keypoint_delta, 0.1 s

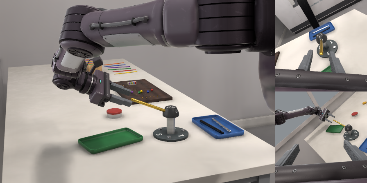R 376 166 977, -95 28 14, 26 42 87, 110. L -40 327 1135, 86 42 28, 6 47 -88, 40. Camera 477, -1 26 96, 100 2 0

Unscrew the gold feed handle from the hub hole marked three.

R500500500500500500500500500 L502501501500500499501498498
